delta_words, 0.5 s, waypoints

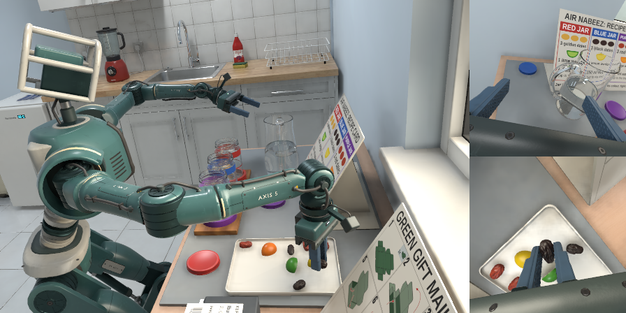R 117 570 694, 0 100 0, -61 0 -79, 19. L 12 421 1423, 86 36 -37, -39 0 -92, 110. Base. Camera 637, -5 39 92, 99 12 0

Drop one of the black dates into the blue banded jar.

R left 84 up 72 away 156 ccw 9 close 2 L up 1 B500500500
